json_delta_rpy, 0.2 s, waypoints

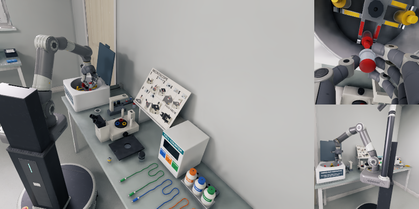R 580 -77 1004, -4 -8 -100, 82 -57 1, 26, tips 0 -24 176, 30 18 177, 0 25 179, -30 17 177. Base. Camera -810 -751 1844, 83 4 -56, 13 -98 12

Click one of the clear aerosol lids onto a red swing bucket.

{"arm": {"position": {"x": 0.2, "y": 0.2, "z": -1.6}, "rotation": {"roll": 0.9, "pitch": -0.9, "yaw": 0.0}, "grip": 0.07, "thumb": {"thumb_x": 0.0, "thumb_y": 5.6, "thumb_z": -2.0}, "index": {"index_x": 0.0, "index_y": -0.1, "index_z": -0.4}, "middle": {"middle_x": 0.0, "middle_y": -9.9, "middle_z": -2.9}, "ring": {"ring_x": 0.0, "ring_y": 1.0, "ring_z": 0.0}}}
